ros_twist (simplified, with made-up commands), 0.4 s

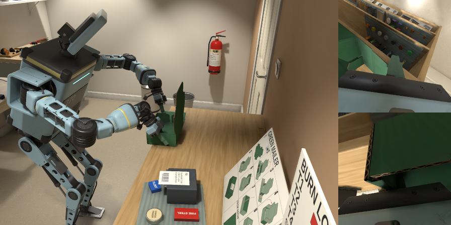R 642 -103 866, 60 0 -80, 0 100 0, 9. L 544 259 829, 39 -48 -79, 0 85 -52, 0. Base. Camera 892 -1217 1605, -19 87 -45, 98 21 0

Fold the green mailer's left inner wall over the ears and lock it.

right_twist: {linear: {x: 0.000, y: 0.000, z: 0.000}, angular: {x: 0.00, y: 0.00, z: 0.00}}
right_gripper: {position: 0.000}
left_twist: {linear: {x: 0.048, y: -0.024, z: 0.133}, angular: {x: -0.16, y: -0.09, z: 0.05}}
left_gripper: {position: 0.000}
cmd_vel: {linear: {x: 0.000, y: 0.000}, angular: {z: 0.000}}
